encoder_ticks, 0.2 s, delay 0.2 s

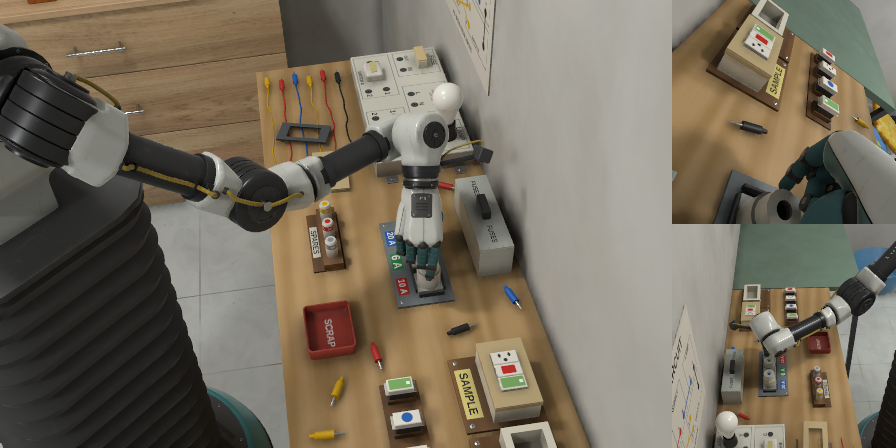R joints 37 14 49 -16 -112 129, 443 -448 61, 0 0 -100, -80 -60 0, 25, tips 15 19 124, 15 75 126, 6 43 74, -10 40 66, -21 39 60. Torso joints 423. Base. Camera -320 -1013 1093, 50 51 -70, 66 -74 -7
2470,2209,2604,1860,778,3518,25,15,19,124,15,75,126,6,43,74,-10,40,66,-21,39,60,423,0,0,2048

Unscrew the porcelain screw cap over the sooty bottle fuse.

2470,2209,2605,1860,778,3517,2,16,38,121,16,55,122,6,43,73,-10,41,66,-21,39,59,423,0,0,2048
